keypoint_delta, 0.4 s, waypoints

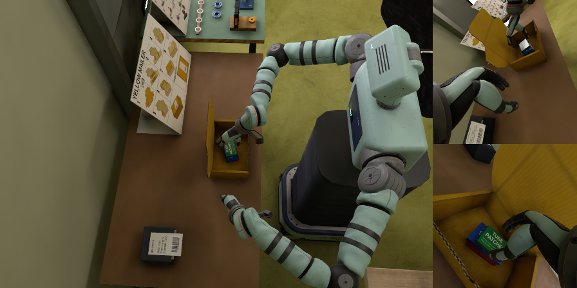R 0 1291 599, 0 100 0, -98 0 -19, 55, tips 13 5 105, 18 73 105, 4 73 106. L 4 1202 322, -2 100 0, 53 1 -85, 37, tips 13 -15 104, 18 -64 105, 4 -66 105. Base. Camera 2183, -4 90 43, 100 4 0

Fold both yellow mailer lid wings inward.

R510446526480500510511498500t500507500i500491500m499493500 L508478543468501493493497513t500501500i500499500m500501500 B500500500
